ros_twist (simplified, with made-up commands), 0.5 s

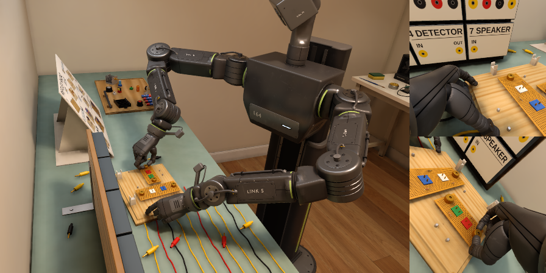R 460 -251 23, 0 0 -100, 100 -4 0, 3, tips 13 29 90, 15 52 92, 5 36 56, -8 34 51, -17 33 46. L 552 -56 25, -19 -62 -76, -95 30 -1, 57, tips 13 11 103, 13 -81 105, 5 -36 62, -9 -33 56, -18 -33 51. Base. Camera 1036 514 679, -65 -58 -48, -69 72 8

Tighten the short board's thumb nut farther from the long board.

right_twist: {linear: {x: -0.001, y: 0.001, z: 0.000}, angular: {x: 0.00, y: 0.00, z: -0.89}}
right_gripper: {position: 0.000}
right_thumb: {thumb_x: 0.000, thumb_y: 0.000, thumb_z: 0.000}
right_index: {index_x: 0.000, index_y: -0.001, index_z: -0.003}
right_middle: {middle_x: 0.000, middle_y: 0.002, middle_z: -0.004}
right_ring: {ring_x: 0.000, ring_y: 0.002, ring_z: -0.006}
right_little: {little_x: -0.001, little_y: 0.002, little_z: -0.003}
left_twist: {linear: {x: 0.000, y: 0.001, z: 0.000}, angular: {x: 0.00, y: 0.00, z: 0.00}}
left_gripper: {position: 0.054}
left_thumb: {thumb_x: 0.000, thumb_y: 0.000, thumb_z: 0.000}
left_index: {index_x: 0.000, index_y: 0.000, index_z: 0.000}
left_middle: {middle_x: 0.000, middle_y: 0.000, middle_z: 0.000}
left_ring: {ring_x: 0.000, ring_y: 0.000, ring_z: 0.000}
left_little: {little_x: 0.000, little_y: 0.000, little_z: 0.000}
cmd_vel: {linear: {x: 0.000, y: 0.000}, angular: {z: 0.000}}
